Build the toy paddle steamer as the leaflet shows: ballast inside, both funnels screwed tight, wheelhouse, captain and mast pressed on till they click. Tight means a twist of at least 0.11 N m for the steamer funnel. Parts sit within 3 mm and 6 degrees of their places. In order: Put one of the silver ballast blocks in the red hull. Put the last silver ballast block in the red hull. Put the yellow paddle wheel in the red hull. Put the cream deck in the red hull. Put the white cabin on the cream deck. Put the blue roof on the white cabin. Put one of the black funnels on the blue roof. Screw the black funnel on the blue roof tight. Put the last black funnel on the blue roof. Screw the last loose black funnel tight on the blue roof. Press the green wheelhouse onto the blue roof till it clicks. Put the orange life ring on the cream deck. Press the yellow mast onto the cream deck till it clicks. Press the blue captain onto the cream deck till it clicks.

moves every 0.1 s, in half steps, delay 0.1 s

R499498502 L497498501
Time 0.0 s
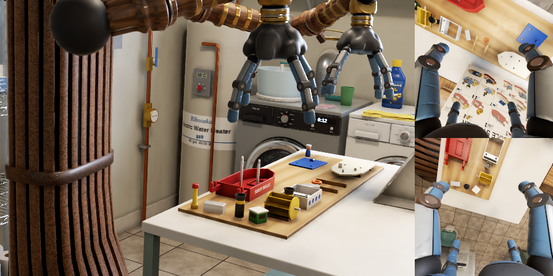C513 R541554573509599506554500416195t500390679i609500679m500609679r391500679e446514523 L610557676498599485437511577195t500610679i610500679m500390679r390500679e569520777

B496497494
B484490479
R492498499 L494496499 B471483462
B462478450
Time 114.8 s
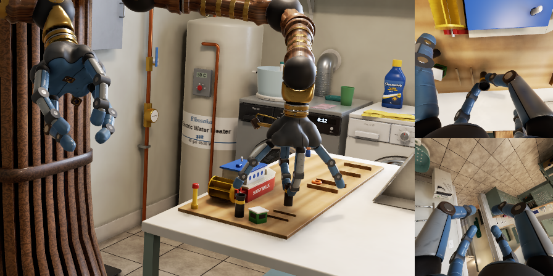C513 R452557502534567434565432465056t500462679i538500679m500538679r462500679e326494536 L559609611500600500482500598016t500518679i630500669m500481679r369500668e559505710

L484452535500438500500i492500505r507500504e507474529
L480456539500426500500i491500504r507500504e506478531
L478462543500422500500i492500504e506478536
L477466542499420502500r505500503e504482535
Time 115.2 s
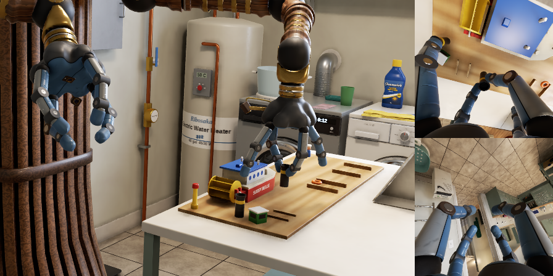C513 R452557502534567434565432465056t500462679i538500679m500538679r462500679e326494536 L555598617501600500441501581016t500518679i621500674m500481679r377500673e560499718

L478470543501418503500r505500503e503486532
L479472541501418503500e502484529
L477476542499420502500e501484531
L478476543500420500500
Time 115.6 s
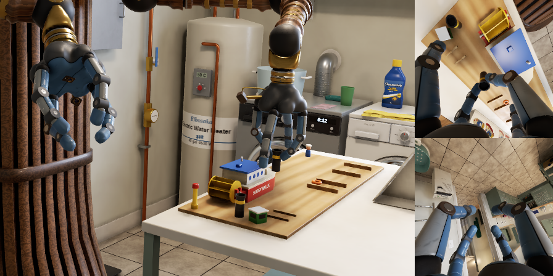C513 R452557502534567434565432465056t500462679i538500679m500538679r462500679e326494536 L550592626500600500405500530016t500518679i616500677m500481679r383500676e561494726

L478476543502420501500
L477480542501420503500e499488530
L480486539499426502500
L482492536500434500500
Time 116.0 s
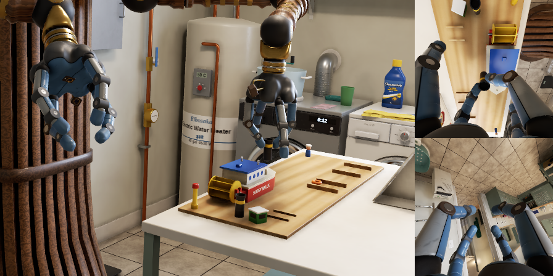C513 R452557502534567434565432465056t500462679i538500679m500538679r462500679e326494536 L546587635500600500405500469016t500518679i616500677m500481679r384500677e561490735

L484496530500444500500
L487502525500454500500e500500515
L492514518501470503500e499504502
L495520511501486503500e500512496
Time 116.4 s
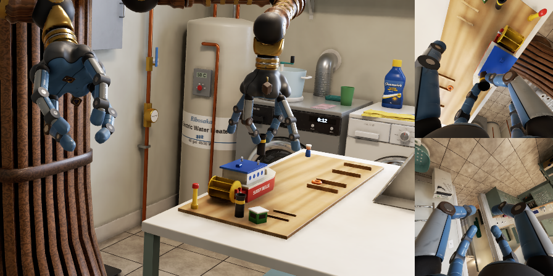C513 R452557502534567434565432465056t500462679i538500679m500538679r462500679e326494536 L542586641501600500427500431016t500518679i616500677m500481679r384500677e561490741

L498514505500494500500
hold
hold
hold
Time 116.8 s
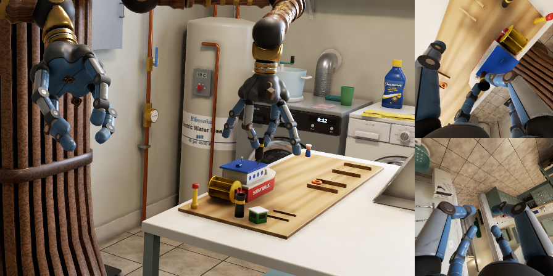C513 R452557502534567434565432465056t500462679i538500679m500538679r462500679e326494536 L542589642500600500433500426016t500518679i616500677m500481679r384500677e561491741

hold
L499498502500498500500
L499500502500490500500
L501502503500484500500
L501504503498488499500
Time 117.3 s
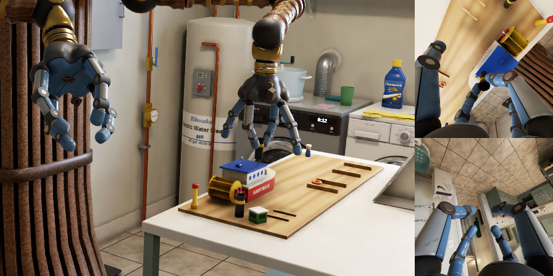C513 R452557502534567434565432465056t500462679i538500679m500538679r462500679e326494536 L542589642500600500436500423016t500518679i616500677m500481679r384500677e561491741

L499508502
L498510504500500500500
L498508504
hold
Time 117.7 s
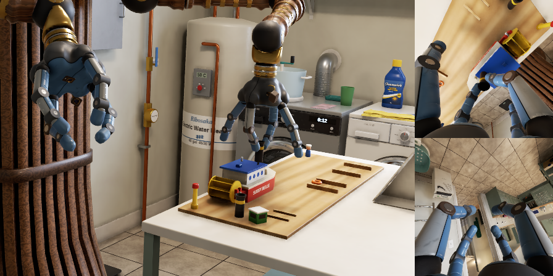C513 R452557502534567434565432465056t500462679i538500679m500538679r462500679e326494536 L542591642500600500439500421016t500518679i616500677m500481679r384500677e561493741

hold
L499502502500516500500
L499502502500536500500
L498500504500560500500e501494498
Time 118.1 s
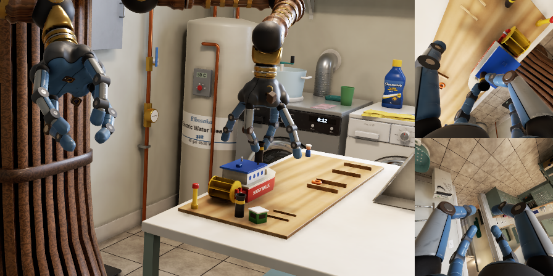C513 R452557502534567434565432465056t500462679i538500679m500538679r462500679e326494536 L542592642500600500433500426016t500517678i616500677m500481679r384500677e561493741

L498500504500580500500
L499502502500590500500e501492494
L501500503500592500500
L500500504500592500500e500494496
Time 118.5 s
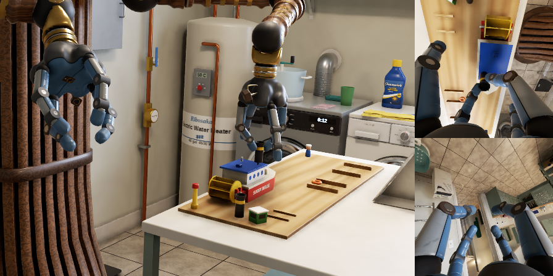C513 R452557502534567434565432465056t500462679i538500679m500538679r462500679e326494536 L542592642500600500402500478016t500517679i616500677m500481679r384500677e561492740

L500502504500590500500
L501500503500590500500e501494498
L501500503500590500500
L501502503500590500500e500494491
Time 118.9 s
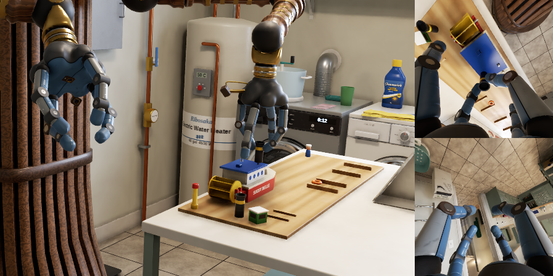C513 R452557502534567434565432465056t500462679i538500679m500538679r462500679e326494536 L542592642500600500412500547016t500517679i616500677m500481679r384500677e561490740

L499500502500590500500
L499500502500590500500e501496498
L499502502500590500500
L499500502500592500500e500496491
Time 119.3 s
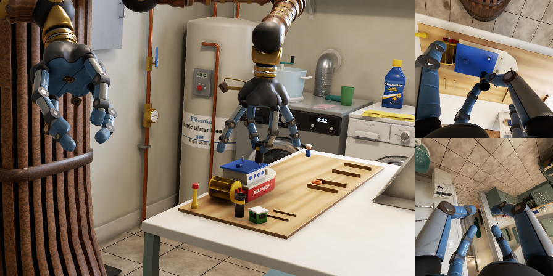C513 R452557502534567434565432465056t500462679i538500679m500538679r462500679e326494536 L542592642500600500463500593016t500518679i616500677m500481679r384500677e561489739

L499500502500594500500
L499500502500594500500e501496498
L499500502499594502500
L499502502500594500500e500496491
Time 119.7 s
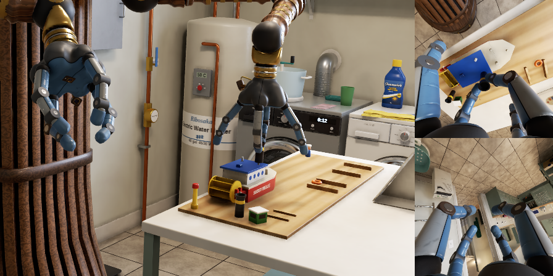C513 R452557502534567434565432465056t500462679i538500679m500538679r462500679e326494536 L542592642500600501534500594016t500518679i616500677m499481679r384500677e561488739

L499500502500594500500
L499500502500594500500e501498498
L499500502500594500500
L497500503500596500500e501496498
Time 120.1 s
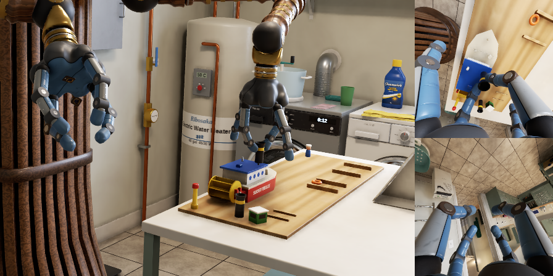C513 R452557502534567434565432465056t500462679i538500679m500538679r462500679e326494536 L542592642500600501588500548016t500518679i616500677m500482679r384500677e561487738

L497500503500596500500
L498500504500594500500e500496496
L498500504500594500500
L498500504500594500500e500498496
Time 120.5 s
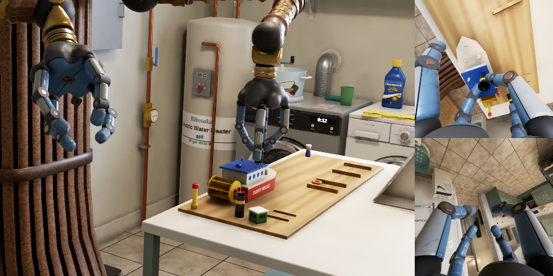C513 R452557502534567434565432465056t500462679i538500679m500538679r462500679e326494536 L542592642500600501597500476016t500518679i616500677m499482679r384500677e561486738

L498500504499594502500
L498500504499592502500e500500496
L498500504500590500500
L498500504498590499500e499498493
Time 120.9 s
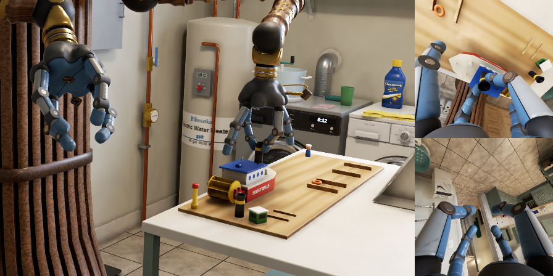C513 R452557502534567434565432465056t500462679i538500679m500538679r462500679e326494536 L542592642500600500557500418016t500518679i616500677m499482679r384500677e561485738

L498500504500590500500
L498500504500574500500
L498500504500536500500e501500498
L498500504500508500500
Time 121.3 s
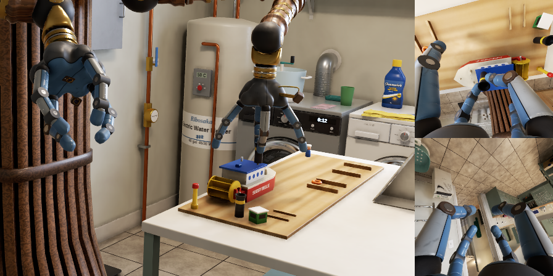C513 R452557502534567434565432465056t500462679i538500679m500538679r462500679e326494536 L542592642500600500502500400016t500518679i616500677m500482679r384500677e561485738

hold
hold
L499500502500498500500t500494497m501508496
L499500502500496500500t500499500m500501500
